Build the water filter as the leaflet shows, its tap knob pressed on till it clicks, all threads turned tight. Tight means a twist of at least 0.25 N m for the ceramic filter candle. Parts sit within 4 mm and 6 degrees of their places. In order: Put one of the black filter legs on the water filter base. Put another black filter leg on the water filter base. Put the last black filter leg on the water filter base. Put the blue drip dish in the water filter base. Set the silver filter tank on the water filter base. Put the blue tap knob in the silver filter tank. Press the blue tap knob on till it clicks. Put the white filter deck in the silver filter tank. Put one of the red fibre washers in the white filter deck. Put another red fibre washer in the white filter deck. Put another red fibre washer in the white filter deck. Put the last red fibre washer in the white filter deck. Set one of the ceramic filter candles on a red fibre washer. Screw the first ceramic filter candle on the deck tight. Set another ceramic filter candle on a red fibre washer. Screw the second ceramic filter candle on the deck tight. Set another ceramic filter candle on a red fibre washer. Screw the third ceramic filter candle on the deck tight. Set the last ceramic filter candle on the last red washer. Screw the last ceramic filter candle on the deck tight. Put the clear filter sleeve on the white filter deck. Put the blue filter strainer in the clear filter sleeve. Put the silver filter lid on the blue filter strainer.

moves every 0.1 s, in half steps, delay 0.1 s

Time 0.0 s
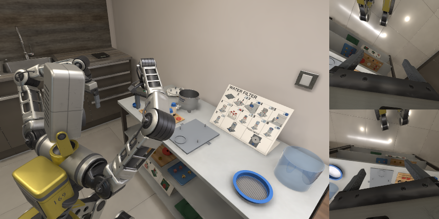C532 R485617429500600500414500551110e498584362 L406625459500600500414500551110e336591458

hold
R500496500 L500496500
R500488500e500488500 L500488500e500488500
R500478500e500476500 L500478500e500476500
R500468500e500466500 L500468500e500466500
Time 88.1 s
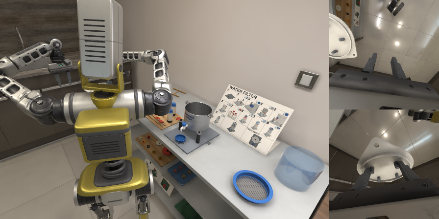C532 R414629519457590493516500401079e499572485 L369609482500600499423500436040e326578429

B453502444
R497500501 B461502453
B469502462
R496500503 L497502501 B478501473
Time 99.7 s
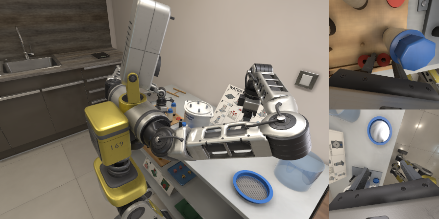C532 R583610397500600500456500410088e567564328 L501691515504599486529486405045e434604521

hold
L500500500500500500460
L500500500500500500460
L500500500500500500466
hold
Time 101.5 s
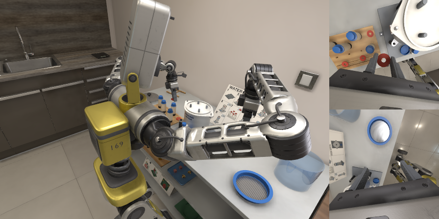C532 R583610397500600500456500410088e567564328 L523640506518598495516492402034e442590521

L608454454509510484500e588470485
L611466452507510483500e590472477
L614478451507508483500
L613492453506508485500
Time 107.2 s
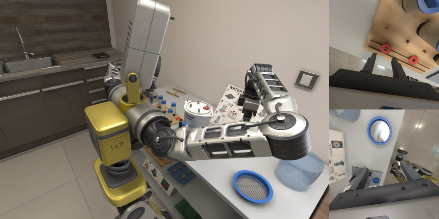C532 R583610397500600500456500410088e567564328 L473680547487598484579500439043e424600519

hold
L500502500
L503506499500492500500
L504512500500486500500
L504514500500484500500
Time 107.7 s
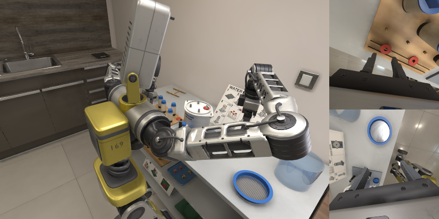C532 R583610397500600500456500410088e567564328 L473681547487598484580501441043e424600519

L504516497500484500500
L501524498
L500532500
L500532500
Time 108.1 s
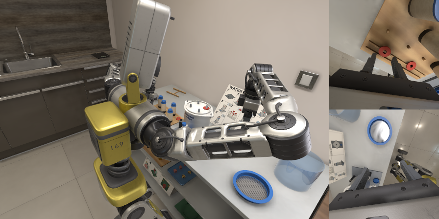C532 R583610397500600500456500410088e567564328 L474685547489598482586501449043e426601519

L500526500
L500514500
L500504500
hold
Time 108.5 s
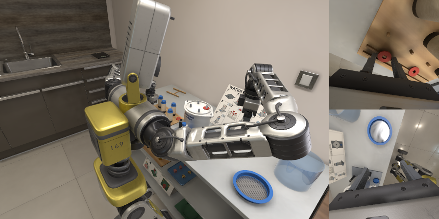C532 R583610397500600500456500410088e567564328 L474690547489598482586501449043e428603520

hold
L500502500498500499460
L500502500498500499460
L501502498500500500466
hold
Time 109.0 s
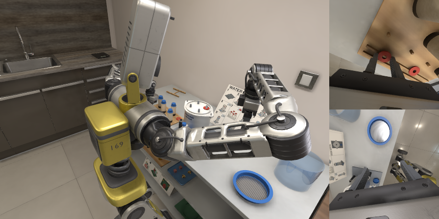C532 R583610397500600500456500410088e567564328 L474690547489598482586500449034e428603520

L500488500
L500464500
L506432497
L513404493500498500500
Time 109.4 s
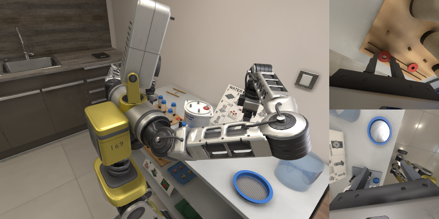C532 R583610397500600500456500410088e567564328 L474685547489598482586500449034e426602519

L527390485500496500500
L543390476500494500500
L561400465498492499500
L577416456497492501500e541474509
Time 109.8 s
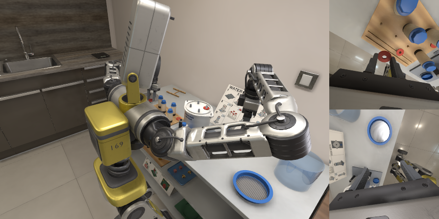C532 R583610397500600500456500410088e567564328 L480664544490598483588500452034e423597519

L590432449499492502500e558474511
L599448445500490500500e572474510
L603458443500488500500
L604460441498488499500
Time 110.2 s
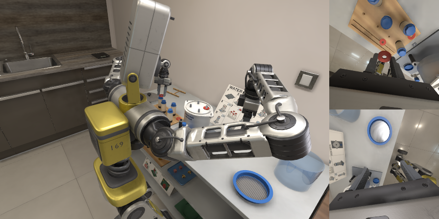C532 R583610397500600500456500410088e567564328 L499648533491598482591500458034e435592521

L604462441499490497500
L604464441501490498500
L605464442500490500500
L605464442500490500500
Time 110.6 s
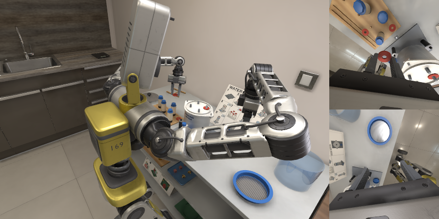C532 R583610397500600500456500410088e567564328 L525638518493598481594500467034e454587520

L604466441501490498500
L604466441499490497500
L596478446499492497500
L580504455501496498500
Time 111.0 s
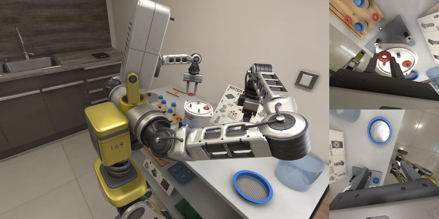C532 R583610397500600500456500410088e567564328 L548631505495598480597500474034e476583512

L553524470501498498500
L523530488
L505522498
L499510502
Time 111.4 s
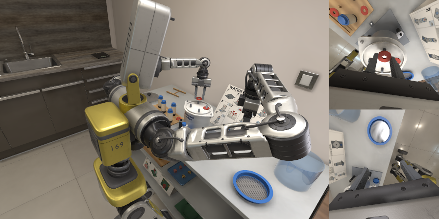C532 R583610397500600500456500410088e567565328 L558635499496598480597499475034e488585506

hold
hold
hold
L498504499499500502500
L498508499
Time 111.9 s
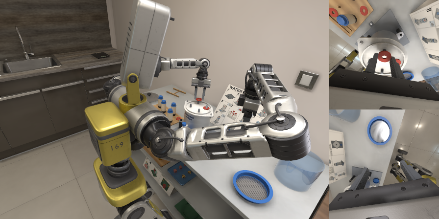C532 R583610397500600500456500410088e567565328 L558636499496598480597499475034e488586506

L498510499499500502500
L500510500
L500516500
L500522500
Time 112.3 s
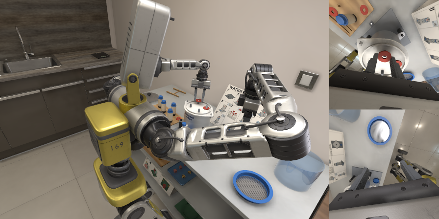C532 R583610397500600500456500410088e567565328 L557638499495598480597500475034e488587506

L500524500e499504502
L500524500
L500514500
hold
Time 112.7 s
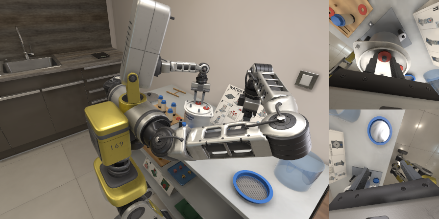C532 R583610397500600500456500410088e567564328 L557643499495598480597500475034e488588506

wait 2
L500500500
L500500500500500500510
L500500500500500500509
hold
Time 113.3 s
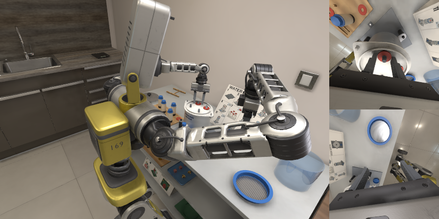C532 R583610397500600500456500410088e567564328 L557644499495598480597500475044e488588506

hold
L500488500
L500468500
L492450502500502500500
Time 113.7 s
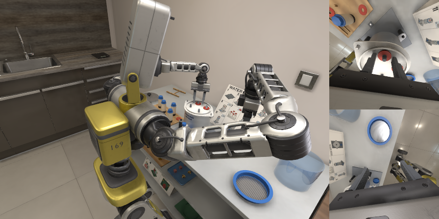C532 R583610397500600500456500410088e567564328 L557642499495598480597500475043e488588506

L477442508501506498500
L450454520502516497500
L419480535503528495500
L398502544504538493500
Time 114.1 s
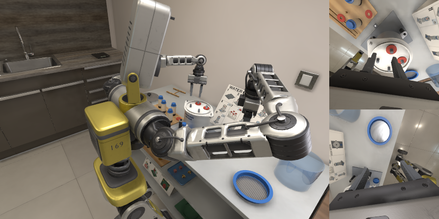C532 R583610397500600500456500410088e567564328 L552632501495598481595499469043e482583509

L393516544503544490500
L396526543503550490500
L398534544501552489500
L399542542500554488500
